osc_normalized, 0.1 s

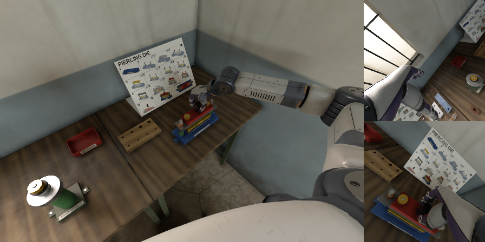R 574 -271 999, 0 0 -100, 93 37 0, 19, tips 14 28 124, 24 63 126, 6 63 125, -10 41 58, -21 41 52. L 358 515 1380, 0 0 -100, -100 0 0, 96, tips 15 12 123, 21 -106 124, 4 -106 125, -13 -107 122, -28 -104 102. Base. Head -20 51. Camera 122 -27 1518, 60 -22 -77, -35 -94 0

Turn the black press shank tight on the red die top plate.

[0.005, -0.002, 0.000, -0.003, -0.003, -0.312, 0.90, 0.000, 0.000, 0.000, 0.000, 0.000, 0.000, 0.000, 0.000, 0.000, 0.000, 0.000, 0.000, 0.000, 0.000, 0.000, 0.000, 0.000, 0.000, 0.000, 0.000, 0.000, -1.00, 0.000, 0.000, 0.000, 0.000, 0.000, 0.000, 0.000, 0.000, 0.000, 0.000, 0.000, 0.000, 0.000, 0.000, 0.000, 0.000, 0.000, 0.000, 0.000, 0.000]
